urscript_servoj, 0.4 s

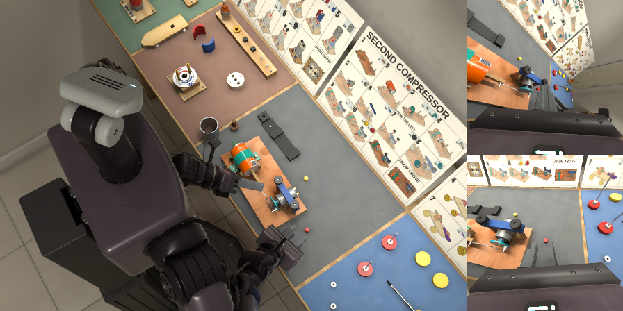R joints -18 63 -53 129 32 -35 -145, 350 -171 75, 72 19 -67, 27 -96 0, 30. L joints 7 42 -90 129 52 -29 -112, 318 -24 151, 75 -50 -44, 4 -62 78, 0. Torso joints 832. Base. Camera 99 -461 1516, 14 37 -92, 87 -49 -7
servoj([-0.3176, 1.0928, -0.9246, 2.2458, 0.5650, -0.6123, -2.5287]) # right
rq_move(186) # right
servoj([0.1139, 0.7304, -1.5675, 2.2432, 0.9111, -0.5121, -1.9591]) # left
rq_move(255) # left
set_torso([0.832])
set_base([0.000, 0.000, 0.0000])

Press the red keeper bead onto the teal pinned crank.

servoj([-0.3198, 1.0947, -0.9252, 2.2469, 0.5679, -0.6092, -2.5287]) # right
servoj([0.4477, 0.8829, -1.4909, 2.2684, 0.1957, -0.6433, -1.8431]) # left
set_base([0.000, 0.000, -0.0001])
